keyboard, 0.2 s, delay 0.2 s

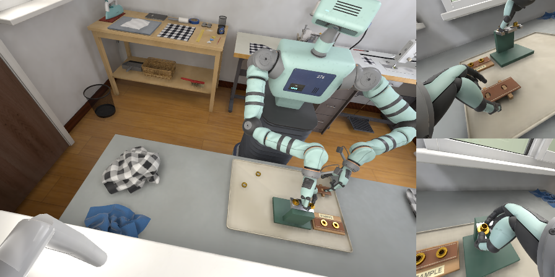R 455 680 265, 38 81 -44, -76 0 -66, 11, tips 14 22 91, 15 55 92, 5 37 60. L 607 743 399, -50 86 8, 16 0 99, 37, tips 12 -5 105, 13 -73 106, 5 -37 63. Base. Camera 1558, 7 76 65, 100 -9 0

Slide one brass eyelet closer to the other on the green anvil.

R> a3 r1 w3 x4 thumb 0 -1 0 index 0 1 0 L> x1
